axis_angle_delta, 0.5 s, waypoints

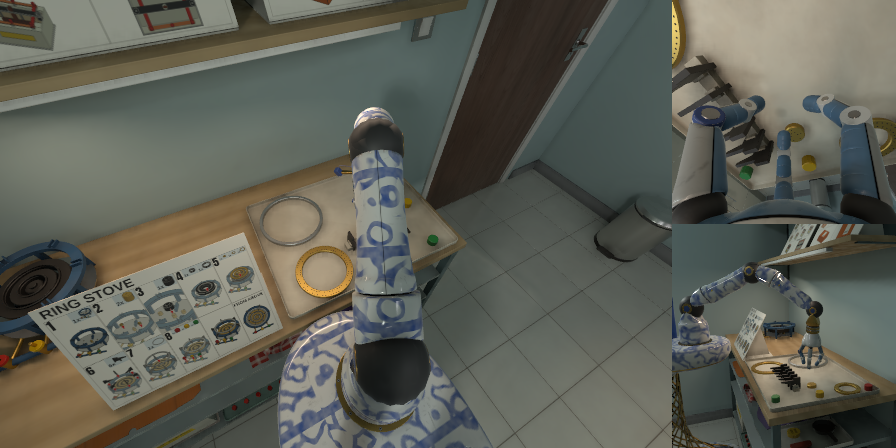R 553 -265 881, -5 8 -100, 52 -85 -10, 50, tips 0 -33 147, 29 16 147, -28 16 146. Base. Camera 7 117 1600, 55 -28 -79, -46 -89 0

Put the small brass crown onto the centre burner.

position: -2.5 -7.8 -2.3; rotation: -0.85 -0.53 0.08 5.1; gripper: 5.0; thumb: 0.0 0.0 0.0; index: 0.0 0.0 0.0; middle: 0.0 0.0 0.0
base: 0.0 0.0 0.0
